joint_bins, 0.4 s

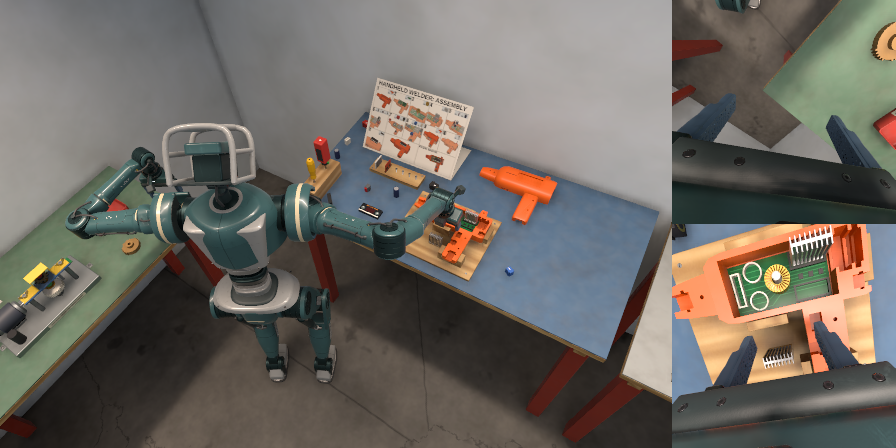R joints 65 129 -90 101 -78 50 0, 170 -674 108, 25 -15 -95, -51 -86 0, 70. L joints 132 97 -125 130 -89 98 -146, 299 387 154, 1 0 -100, 1 100 0, 110. Torso joints 426. Base. Camera -830 -514 1471, 59 14 -80, 7 -99 -12

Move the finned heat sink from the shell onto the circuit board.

106 116 137 128 134 165 137 162 128 128 128 128 128 128 128 255 128 128 128 128
